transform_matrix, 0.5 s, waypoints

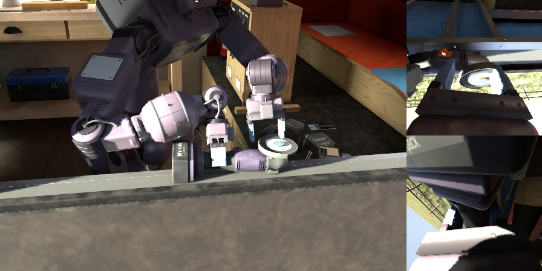R 681 -352 327, 37 -38 -85, -52 67 -53, 48. L 760 -231 388, 23 -11 -97, 79 60 12, 72. Camera 1168 -1098 883, -52 72 -47, 81 59 1
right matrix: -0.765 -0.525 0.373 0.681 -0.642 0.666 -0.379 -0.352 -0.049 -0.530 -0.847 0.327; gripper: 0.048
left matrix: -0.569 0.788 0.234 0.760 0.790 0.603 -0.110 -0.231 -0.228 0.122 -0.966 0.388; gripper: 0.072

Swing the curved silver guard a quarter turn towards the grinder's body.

right matrix: -0.752 -0.530 0.392 0.681 -0.658 0.645 -0.389 -0.348 -0.047 -0.550 -0.834 0.331; gripper: 0.038
left matrix: -0.430 0.877 0.212 0.735 0.871 0.465 -0.157 -0.167 -0.236 0.118 -0.965 0.426
